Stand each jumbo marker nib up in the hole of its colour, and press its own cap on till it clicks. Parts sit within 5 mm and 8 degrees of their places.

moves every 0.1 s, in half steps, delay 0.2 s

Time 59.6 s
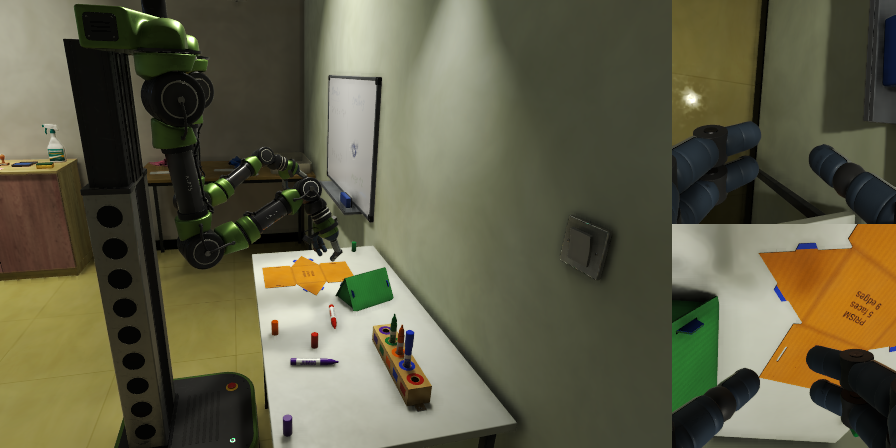C520 R495638564502594535418482555029t500477646i512522647m488523647e413608504 L461618691531584544588457520029t500524645i512478646m488478646e375608601

R461564578476410485500
R461568578479412484500
R462570576481412484500
R465564569484422485500
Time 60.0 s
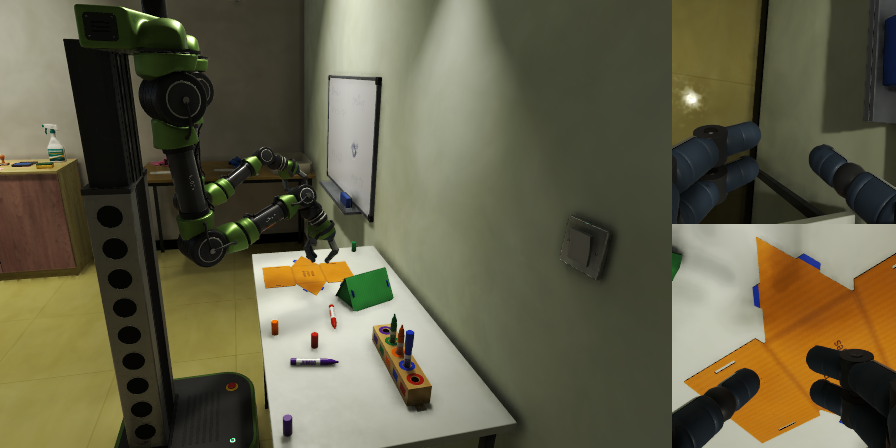C520 R489649576496598520401493510029t500477646i512522647m488523647e413608507 L461618691531584544588457520029t500524645i512478646m488478646e375608601

R471550556488436488500
R479534537494456491500
R489518518497476495500
hold
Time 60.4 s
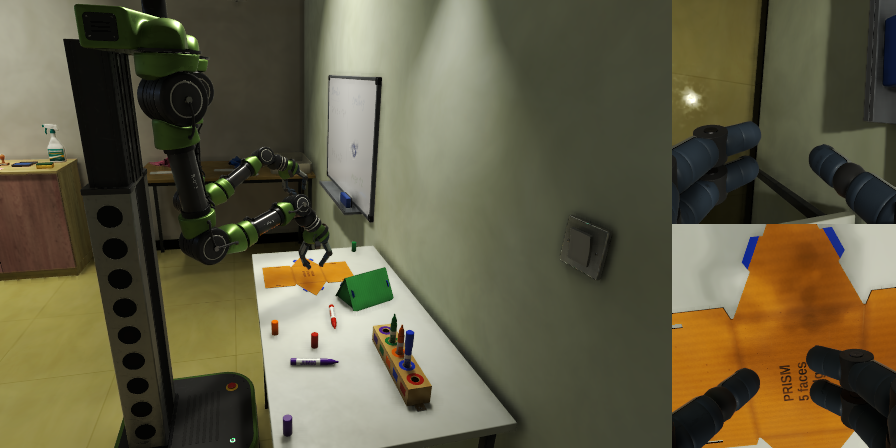C520 R484658586497599511404500473029t500477646i512522647m488523647e414607509 L461618691531584544588457520029t500524645i512478646m488478646e375608601

hold
hold
hold
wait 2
R498498498
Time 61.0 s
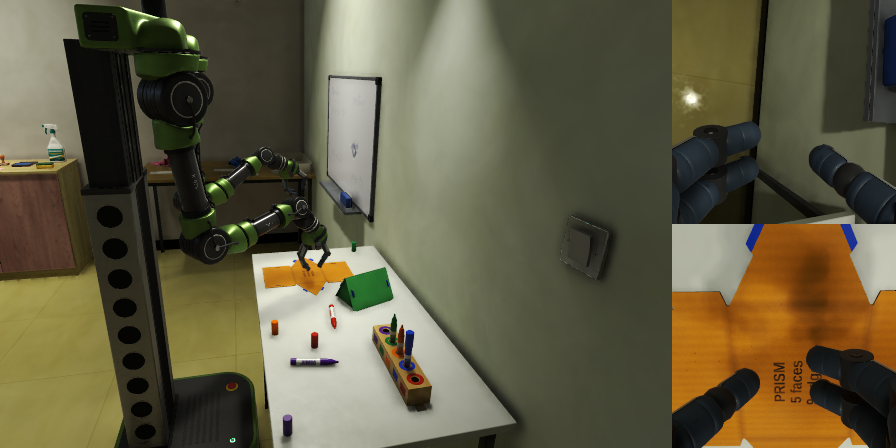C520 R484659587497599510405500469029t500477646i512522647m488523647e414607509 L461618691531584544588457520029t500524645i512478646m488478646e375608601

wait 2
B500497498
B499487492
R499498496 B498472483
B496458474
B495447468
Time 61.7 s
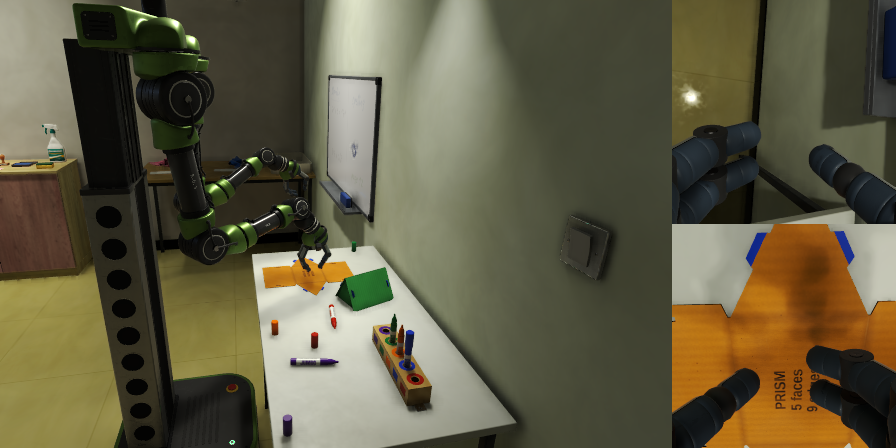C520 R485659583497600509405500470029t500477646i512522647m488523647e414607507 L464619688532584543588457519029t500524645i512478646m488478646e376608599

B494440464
B494438462
B494440463
B495446467
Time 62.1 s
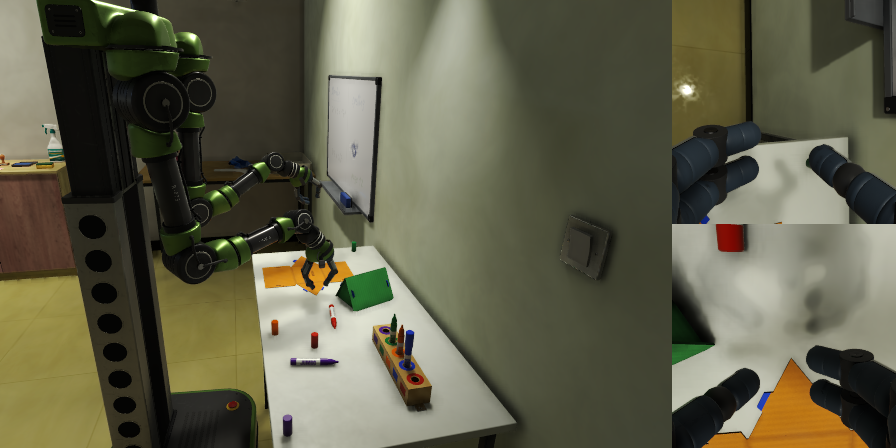C520 R491659542498599511402500481029t500477646i512522647m488523647e412608474 L482618649536584540590457508029t500524645i512478646m488478646e385608571

B496456473
B497469480
B499483488
hold
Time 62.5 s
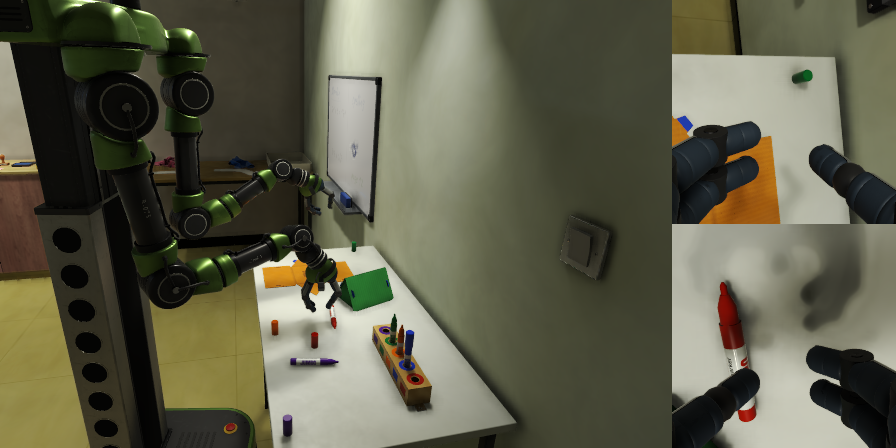C520 R493659515499599511401500488029t500477646i512522647m488523647e409607456 L492618622539584537590457501029t500524645i512478646m488478646e389608554

hold
hold
hold
hold
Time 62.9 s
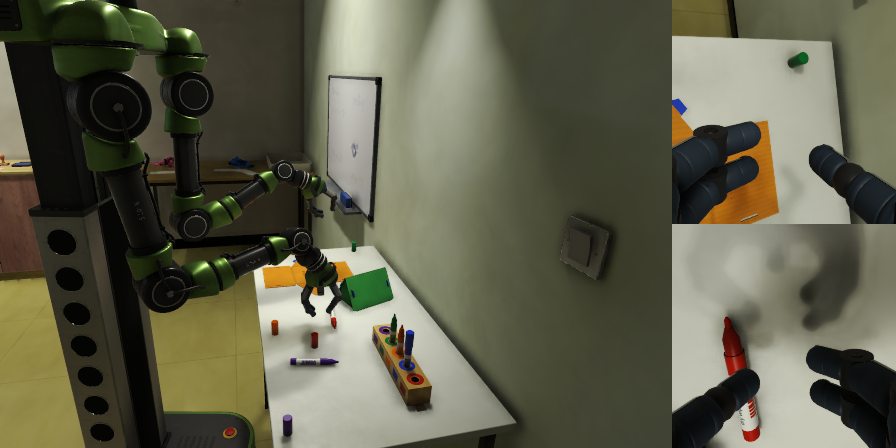C520 R493659513499599510401500490029t500477646i512522647m488523647e408607451 L494618620540584536590457501029t500524645i512478646m488478646e390608550

hold
hold
hold
hold
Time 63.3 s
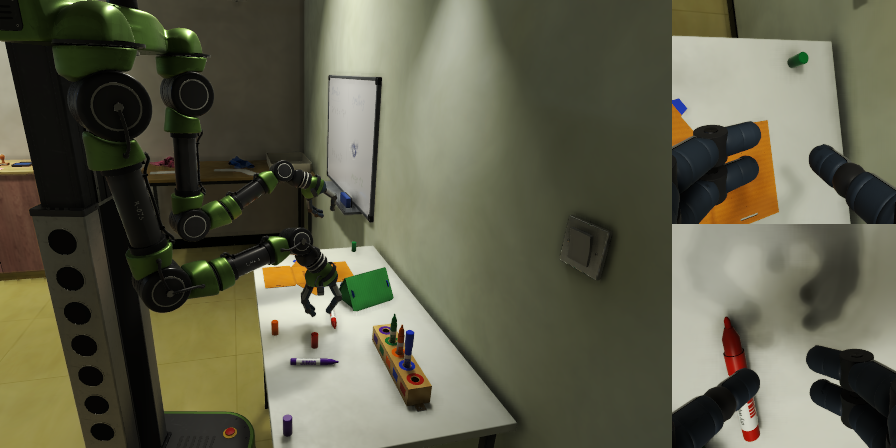C520 R493659512499599510401500490029t500477646i512522647m488523647e408607451 L493618619540584536590457500029t500524645i512478646m488478646e390608550

hold
hold
hold
R518500501
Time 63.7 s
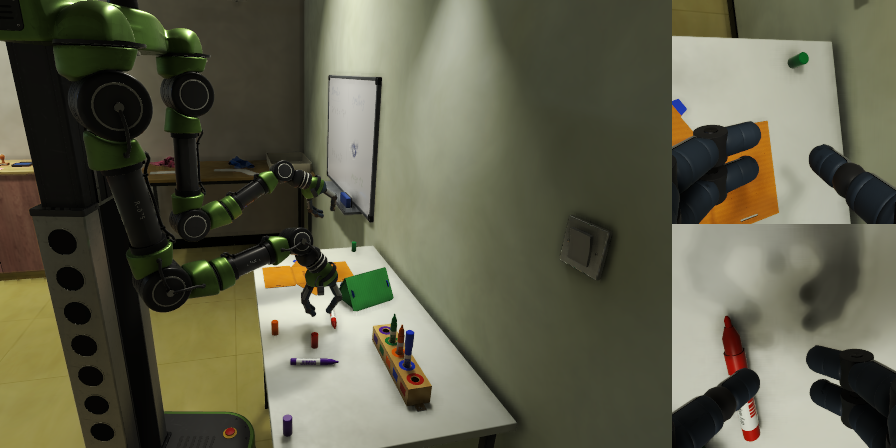C520 R493659512499599510401500490029t500477646i512522647m488523647e408607451 L493618619540584536590457500029t500524645i512478646m488478646e390608550

R536500507
R552500512
R555500514
R540500509
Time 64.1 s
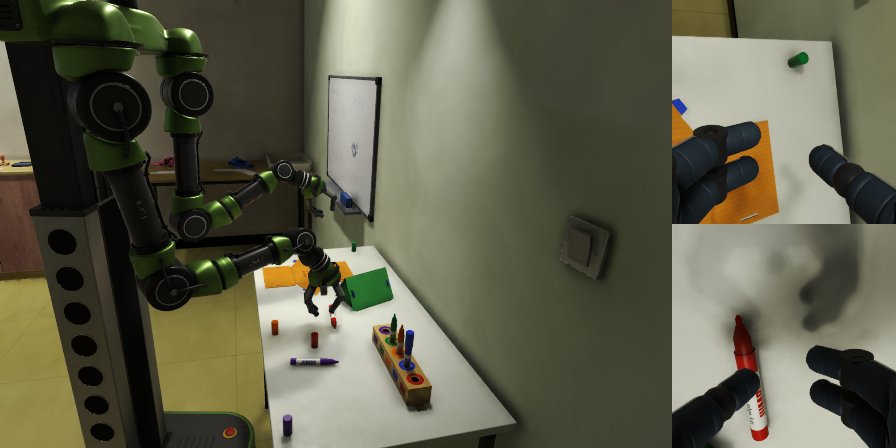C520 R497659513499599510401500490029t500477646i512522647m488523647e412607453 L493618619540584536590457500029t500524645i512478646m488478646e390608550

R522498503
hold
hold
hold
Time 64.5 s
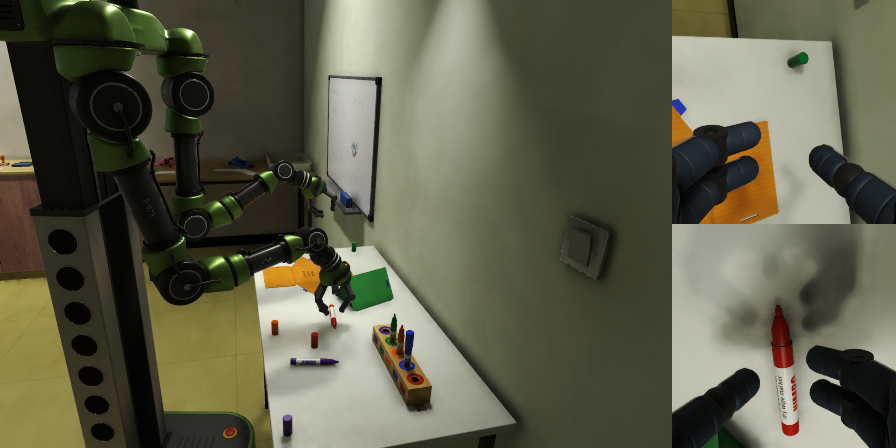C520 R503659514499599510401500490029t500477646i512522647m488523647e416606456 L494618619540584536590457500029t500524645i512478646m488478646e390608550

hold
R498510510
R497522520500502502500
R497534524
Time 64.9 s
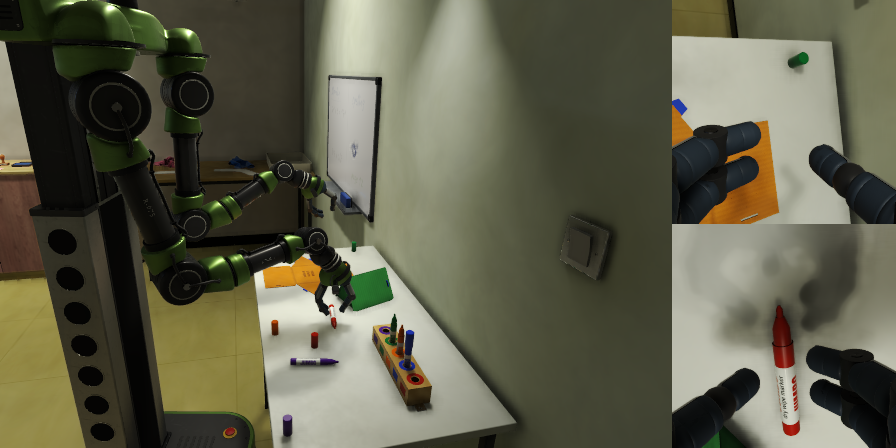C520 R503659514499599510401500490029t500477646i512522647m488523647e416606456 L493618619540584536590457500029t500524645i512478646m488478646e390608550

R497542522
R496542514
R496540506
R498528500
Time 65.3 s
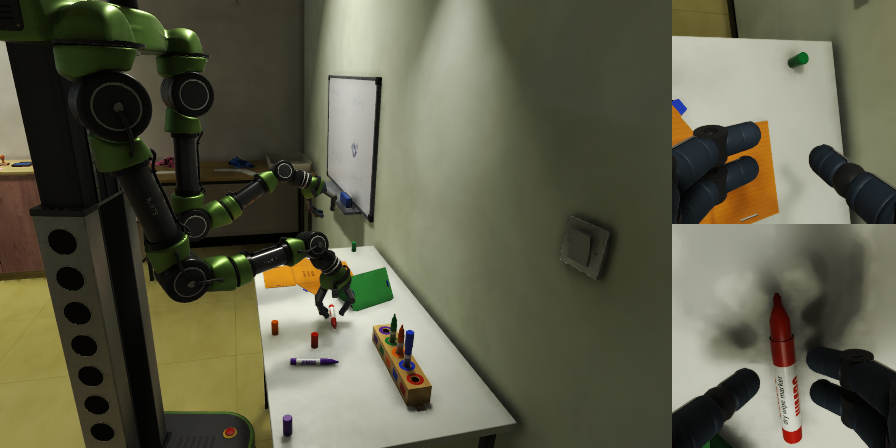C520 R502665518498599510400499490029t500477646i512522647m488523647e417605458 L493618619540584536590457500029t500524645i512478646m488478646e390608550

hold
hold
hold
hold
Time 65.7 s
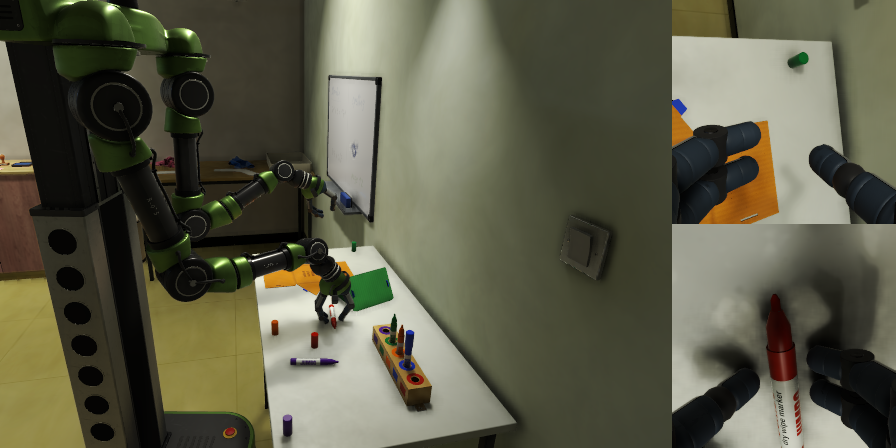C520 R502669519498599510400499490029t500477646i512522646m488523647e418605458 L493618619540584536590457500029t500524645i512478646m488478646e390608550

Rt500505500i500496500m500494500
hold
Rt500505500m500494500
Rt500505500i500496500m500494499
Rt500505500i500496500m500494499
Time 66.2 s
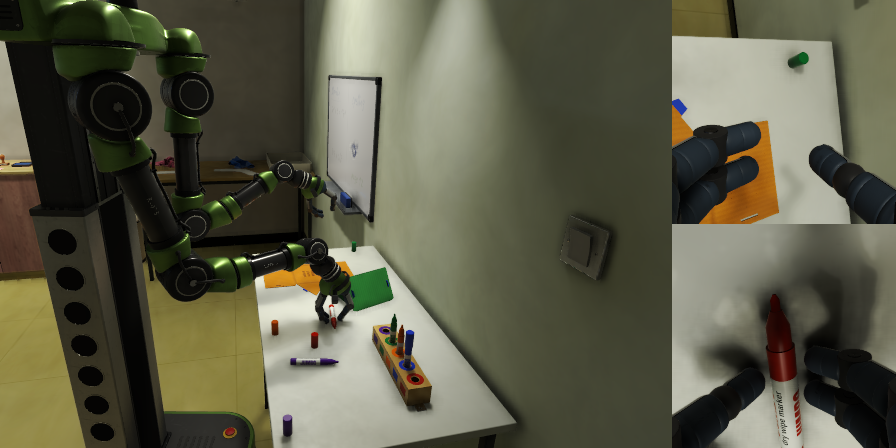C520 R502669519498599510400499490020t500481646i512520646m488518647e418605458 L493618619540584536590457500029t500524645i512478646m488478646e390608550

Rt500505500i500496500m500494500
Rt500501500i500496500m500499500
Ri500496501
Rt500501499i500501500m500498499
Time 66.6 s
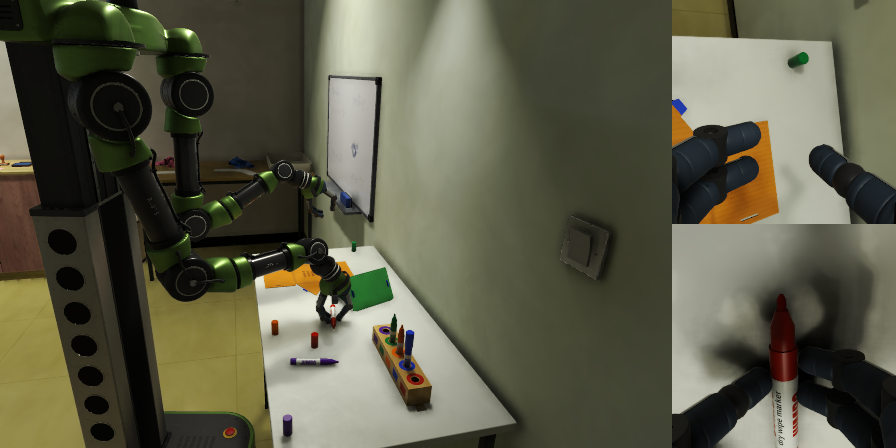C520 R502669519499599510400500490013t500485646i512516646m488514647e418605458 L493618619540584536590457500029t500524645i512478646m488478646e390608550

Rt500509497i500496499m500492498
Rt500516493i500491496m500487495
Rt500520490i500486494m500483493
R498490498502502502500t500518491
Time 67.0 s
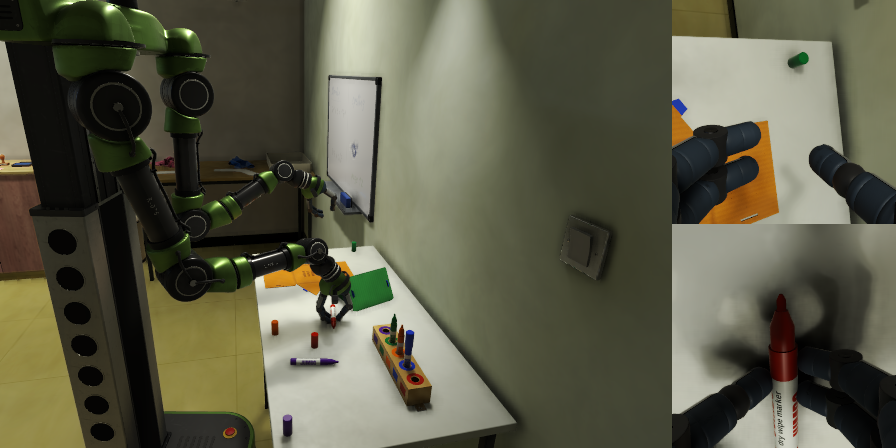C520 R502669519498599510400499490012t500486645i512516646m488514647e418605458 L493618619540584536590457500029t500524645i512478646m488478646e390608550

R500470496506506506500t500517492
R504438490513512516500t500516493
R511402478521522525500
R517372461527530537500
